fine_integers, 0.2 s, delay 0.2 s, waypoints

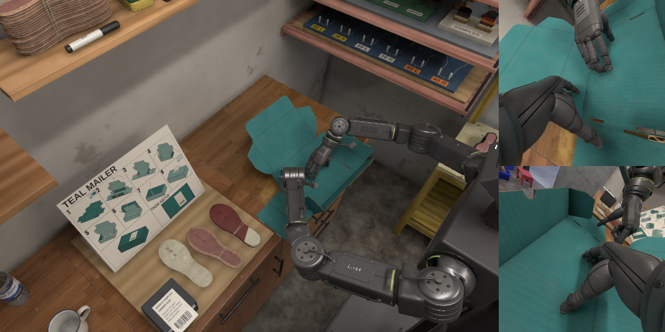R 562 -152 923, -7 5 -100, 9 99 5, 81, tips 13 -11 103, 18 89 104, 3 90 105, -11 90 102, -24 88 86. L 597 -6 946, -3 4 -100, -60 80 5, 61, tips 13 11 103, 13 -88 104, 5 -37 62, -8 -34 55, -18 -33 50. Base. Camera 221 696 2082, 39 -47 -79, -76 -65 1
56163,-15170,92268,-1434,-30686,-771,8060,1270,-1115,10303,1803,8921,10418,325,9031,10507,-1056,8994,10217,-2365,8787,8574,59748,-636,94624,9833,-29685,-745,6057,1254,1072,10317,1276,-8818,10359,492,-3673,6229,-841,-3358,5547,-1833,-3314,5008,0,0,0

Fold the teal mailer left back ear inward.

55971,-15415,90720,-1602,-30513,-752,7209,1868,779,10701,1815,8957,10449,128,7325,10706,-1056,8989,10218,-2368,8783,8577,58809,715,98287,9834,-29663,-774,5839,1399,1019,10370,1259,-8322,10479,493,-3673,6220,-844,-3332,5636,-1789,-3236,5080,8,2,0
